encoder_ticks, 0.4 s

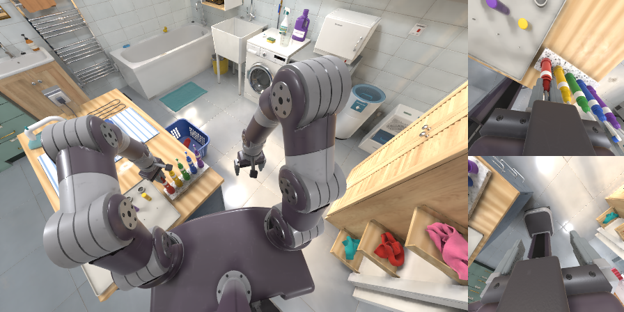R joints -10 15 8 137 0 20 10, 316 -146 271, 0 0 -100, 0 -100 0, 94. L joints 12 15 48 91 -1 25 48, 397 258 191, 0 1 -100, 85 -52 -1, 15. Torso joints 887. Base. Camera 7 -16 890, 53 -11 -84, -21 -98 0
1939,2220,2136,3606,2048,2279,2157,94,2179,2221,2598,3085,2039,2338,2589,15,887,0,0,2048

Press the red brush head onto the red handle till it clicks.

1938,2221,2133,3603,2047,2285,2159,94,2181,2254,2611,3068,2039,2313,2587,0,886,0,0,2048
